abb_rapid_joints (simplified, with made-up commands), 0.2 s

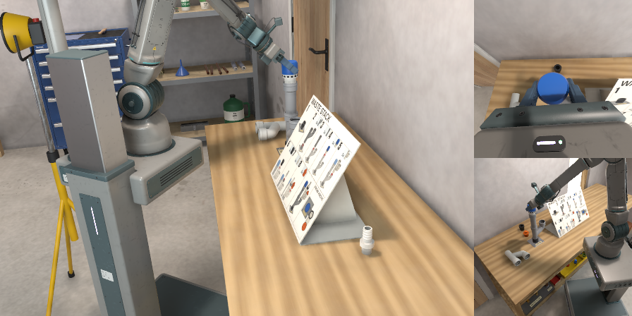R joints 75 16 54 123 92 -28 98, 503 -296 317, 46 -54 -70, -76 -65 0, 54. Torso joints 549. Camera -944 -936 693, 78 48 -41, 49 -87 -7
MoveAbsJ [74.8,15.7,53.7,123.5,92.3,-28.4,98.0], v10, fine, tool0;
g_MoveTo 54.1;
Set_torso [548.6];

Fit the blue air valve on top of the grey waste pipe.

MoveAbsJ [73.5,17.2,52.7,124.2,88.0,-29.1,102.0], v60, fine, tool0;
g_MoveTo 44.3;
